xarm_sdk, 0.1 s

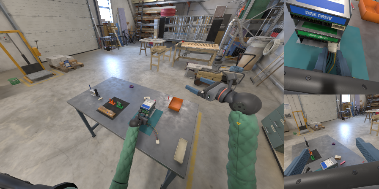R 640 -193 504, 75 65 -7, 66 -75 10, 110. L 731 87 46, 81 -29 -51, -35 -94 -1, 20. Camera 144 12 776, 78 15 -61, 18 -98 0
right.set_servo_cartesian([640.5, -193.3, 503.9, 124.7, -82.7, 96.6])
right.set_gripper_position(850)
left.set_servo_cartesian([731.1, 86.9, 46.0, -179.0, -59.5, -21.1])
left.set_gripper_position(155)

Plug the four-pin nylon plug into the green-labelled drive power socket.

right.set_servo_cartesian([640.5, -192.9, 504.0, 124.2, -82.7, 97.0])
left.set_servo_cartesian([734.2, 85.7, 46.5, -179.8, -59.7, -21.0])
left.set_gripper_position(0)
